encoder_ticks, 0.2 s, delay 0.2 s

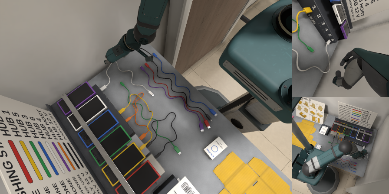R joints -45 55 112 -32 -44, 468 389 121, 49 -10 -87, 20 98 0, 11, tips 18 29 107, 18 65 107, 6 43 74. Torso joints 815. Base. Camera 63 501 719, 27 -16 -95, -62 -78 -5
1538,2668,3318,1680,1552,11,18,29,107,18,65,107,6,43,74,815,0,0,2048

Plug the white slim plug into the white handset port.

1525,2668,3350,1663,1608,11,18,28,107,18,65,107,6,43,75,814,0,0,2048
